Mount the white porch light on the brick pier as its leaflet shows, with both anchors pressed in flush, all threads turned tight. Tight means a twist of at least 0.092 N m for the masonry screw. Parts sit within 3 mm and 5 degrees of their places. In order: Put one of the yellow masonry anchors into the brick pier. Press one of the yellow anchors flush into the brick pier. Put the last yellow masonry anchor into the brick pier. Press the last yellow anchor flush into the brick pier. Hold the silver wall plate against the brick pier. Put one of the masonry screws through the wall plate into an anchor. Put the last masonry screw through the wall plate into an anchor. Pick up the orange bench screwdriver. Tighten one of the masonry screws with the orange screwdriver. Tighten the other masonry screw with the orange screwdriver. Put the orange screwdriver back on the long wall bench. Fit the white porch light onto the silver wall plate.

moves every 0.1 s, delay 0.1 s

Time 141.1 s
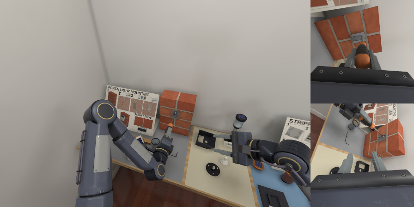C536 R563617338448558562504429570048e636627253 L519637373532500595510400497029e446584340

L500499499483500448500
L499499499482500447500
L499499499482500448500e471547506
L499499499483500449500
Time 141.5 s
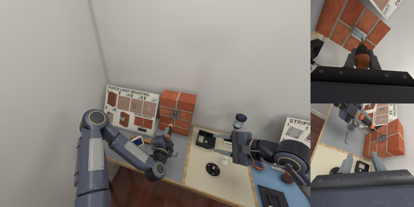C536 R563617338448558562504429570048e636627253 L519637373533501595437426523029e434602343

L499499499483500448500
L500499499483500448500
L500499499483500447500
L500499499483500449500
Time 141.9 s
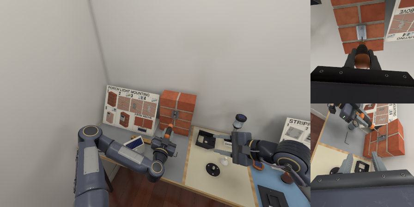C536 R563618338448558562504429570048e636627252 L519637373533501595405501533029e426627342

L500499499483500451500
L500499500487500462500
L500499501493500476500
L501499504497500488500
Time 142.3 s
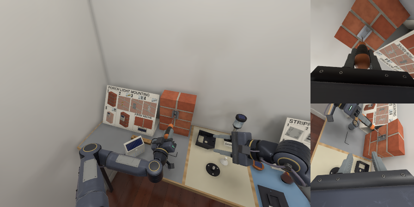C536 R563618338448558562504429570048e636627253 L519637373533501594427563525029e424647336

L502499506500500498500
L502499503502500505500
L500499502504500510500
L500499502506500515500e499479507
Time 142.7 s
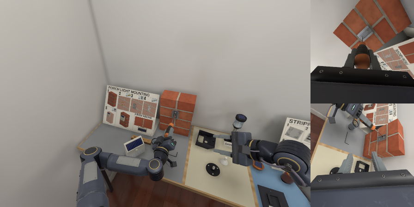C536 R563618338448558562504429570048e636627253 L519637375533501595427564525029e425645337

L501499502508500521500
L501499501512500533500
L500500502516500546500
L500500502518500551500
